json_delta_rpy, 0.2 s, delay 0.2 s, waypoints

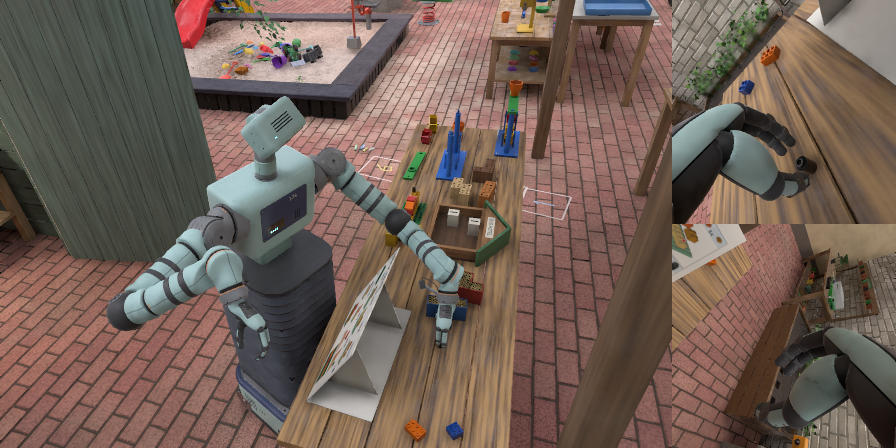R 429 -400 1081, 7 -40 -91, 98 18 0, 42, tips 13 12 104, 20 67 105, 5 67 105. L 610 122 779, 0 0 -100, -54 84 0, 29, tips 12 -19 104, 20 -60 105, 5 -60 105. Base. Camera 1104 -749 1946, -58 56 -59, 73 68 -7

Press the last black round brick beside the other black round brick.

{"right": {"position": {"x": -0.1, "y": -0.5, "z": 0.7}, "rotation": {"roll": -0.3, "pitch": -0.1, "yaw": -0.2}, "grip": 0.51, "thumb": {"thumb_x": -0.7, "thumb_y": -0.2, "thumb_z": 0.1}, "index": {"index_x": 0.1, "index_y": 0.2, "index_z": 0.0}, "middle": {"middle_x": -0.1, "middle_y": -0.7, "middle_z": -0.9}}, "left": {"position": {"x": -1.0, "y": -1.2, "z": -13.1}, "rotation": {"roll": 0.1, "pitch": -0.1, "yaw": 0.0}, "grip": 0.31, "thumb": {"thumb_x": 0.0, "thumb_y": -1.0, "thumb_z": 0.0}, "index": {"index_x": 0.0, "index_y": 1.7, "index_z": 0.0}, "middle": {"middle_x": 0.0, "middle_y": 1.7, "middle_z": 0.0}}, "base": {"forward": 0.4, "left": -0.5, "turn_left": 0.0}}
